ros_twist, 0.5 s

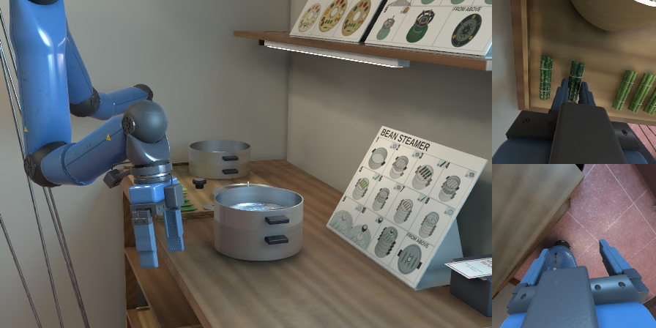R 251 -515 151, 9 -15 -98, -60 -80 7, 94. L 447 595 58, 18 0 -98, -1 -100 0, 24. Base. Camera 39 -1585 559, 31 92 -23, 95 -32 1

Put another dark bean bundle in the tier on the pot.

right_twist: {linear: {x: 0.000, y: 0.000, z: 0.000}, angular: {x: 0.00, y: 0.00, z: 0.00}}
right_gripper: {position: 0.094}
left_twist: {linear: {x: 0.029, y: -0.207, z: 0.044}, angular: {x: 0.00, y: 0.00, z: 0.00}}
left_gripper: {position: 0.021}
cmd_vel: {linear: {x: 0.000, y: 0.000}, angular: {z: 0.000}}
